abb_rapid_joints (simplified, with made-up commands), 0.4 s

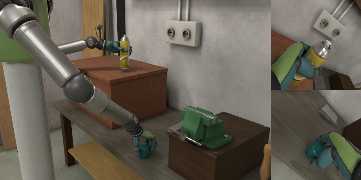R joints 41 20 -92 58 35 -16 26, 508 -54 30, 1 0 -100, 73 68 0, 50, tips 14 21 124, 20 86 127, 4 85 126, -12 83 122, -28 85 109. L joints -26 34 22 122 42 -26 76, 480 379 438, 72 -63 -30, -66 -75 -2, 23, tips 15 -26 122, 20 -65 124, 4 -63 124, -13 -71 121, -27 -77 109. Camera 380 -1148 693, 8 95 -31, 100 -9 -1
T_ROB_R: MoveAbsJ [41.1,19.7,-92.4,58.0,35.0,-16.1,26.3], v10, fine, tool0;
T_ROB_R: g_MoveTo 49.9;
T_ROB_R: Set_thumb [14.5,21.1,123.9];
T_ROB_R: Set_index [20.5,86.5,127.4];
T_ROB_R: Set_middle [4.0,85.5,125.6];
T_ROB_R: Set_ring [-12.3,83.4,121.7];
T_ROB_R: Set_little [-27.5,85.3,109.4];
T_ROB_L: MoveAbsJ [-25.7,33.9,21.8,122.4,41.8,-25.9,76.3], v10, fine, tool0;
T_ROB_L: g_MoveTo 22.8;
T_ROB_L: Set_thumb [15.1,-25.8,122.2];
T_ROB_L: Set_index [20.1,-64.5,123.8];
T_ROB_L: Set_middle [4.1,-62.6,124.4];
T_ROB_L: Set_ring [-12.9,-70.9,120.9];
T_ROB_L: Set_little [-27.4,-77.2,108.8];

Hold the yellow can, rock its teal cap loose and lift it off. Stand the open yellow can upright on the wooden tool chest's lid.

T_ROB_R: MoveAbsJ [41.2,19.7,-92.6,57.8,35.3,-16.2,26.2], v10, fine, tool0;
T_ROB_R: g_MoveTo 55.3;
T_ROB_R: Set_thumb [14.4,18.3,124.1];
T_ROB_R: Set_index [20.7,89.5,128.4];
T_ROB_R: Set_middle [3.8,88.8,125.7];
T_ROB_R: Set_ring [-12.3,86.9,121.7];
T_ROB_R: Set_little [-27.5,86.8,109.4];
T_ROB_L: MoveAbsJ [-27.3,33.8,19.8,119.4,43.3,-20.3,74.3], v60, fine, tool0;
T_ROB_L: g_MoveTo 7.5;
T_ROB_L: Set_thumb [18.4,-57.8,111.1];
T_ROB_L: Set_index [20.3,-44.8,117.9];
T_ROB_L: Set_middle [4.4,-55.7,121.4];
T_ROB_L: Set_ring [-12.4,-65.8,119.8];
T_ROB_L: Set_little [-26.9,-72.6,108.9];
